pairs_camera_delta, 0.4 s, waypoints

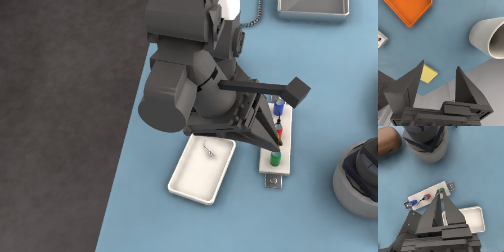R 118 24 647, 52 63 58, -38 78 -50, 8. L 63 418 333, 11 55 83, 52 68 -52, 75. Camera 1470, -7 -55 -83

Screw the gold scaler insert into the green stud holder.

R: position x=-2 y=+1 z=-1 rotation rx=-1.4 ry=-15.3 rz=-23.1 grip=+20 | L: position x=+0 y=+0 z=+0 rotation rx=+0.0 ry=+0.0 rz=+0.1
